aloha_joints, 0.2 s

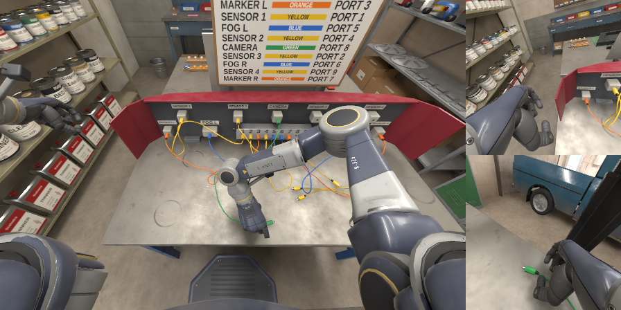R joints 5 83 -121 90 -67 90 75, 274 -106 835, 8 -36 -93, -98 -22 0, 15, tips 17 26 106, 17 68 107, 7 43 74, -10 40 66, -21 39 59. L joints 84 74 -53 97 -109 86 -142, 473 447 1103, 19 -33 -93, -87 -50 0, 15, tips 18 -26 106, 17 -69 107, 6 -44 74, -10 -41 66, -22 -40 59. Torso joints 578. Base. Head 0 52. Camera 108 2 1433, 61 0 -79, 0 -100 0
[1.469, 1.286, -0.916, 1.692, -1.902, 1.494, -2.475, 0.16, 0.018, -0.026, 0.106, 0.017, -0.069, 0.107, 0.006, -0.044, 0.074, -0.010, -0.041, 0.066, -0.022, -0.040, 0.059, 0.094, 1.444, -2.104, 1.563, -1.176, 1.571, 1.305, 0.16, 0.017, 0.026, 0.106, 0.017, 0.068, 0.107, 0.007, 0.043, 0.074, -0.010, 0.040, 0.066, -0.021, 0.039, 0.059, 0.578, 0.000, 0.000, 0.000, -0.002, 0.908]

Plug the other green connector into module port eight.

[1.469, 1.286, -0.916, 1.691, -1.902, 1.494, -2.475, 0.16, 0.018, -0.026, 0.106, 0.017, -0.069, 0.108, 0.006, -0.044, 0.074, -0.010, -0.041, 0.066, -0.021, -0.040, 0.059, 0.116, 1.410, -2.156, 1.553, -1.227, 1.542, 1.260, 0.15, 0.017, 0.025, 0.106, 0.017, 0.068, 0.107, 0.007, 0.043, 0.074, -0.010, 0.040, 0.066, -0.021, 0.040, 0.059, 0.578, 0.000, 0.000, 0.000, -0.005, 0.907]
